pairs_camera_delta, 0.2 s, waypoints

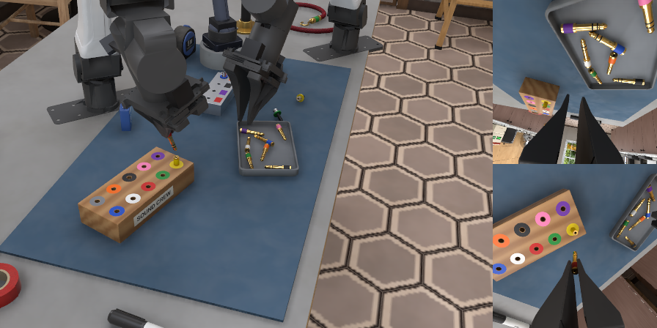R -119 -52 828, 25 69 68, 67 -63 40, 8. L 0 -80 955, -37 93 7, 87 38 -33, 15. Camera 583, 4 -80 -60

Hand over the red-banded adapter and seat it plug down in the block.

R: position x=-28 y=+40 z=-9 rotation rx=-7.7 ry=-15.0 rz=+8.2 grip=-8 | L: position x=+7 y=+10 z=+35 rotation rx=+13.8 ry=-12.9 rz=-19.7
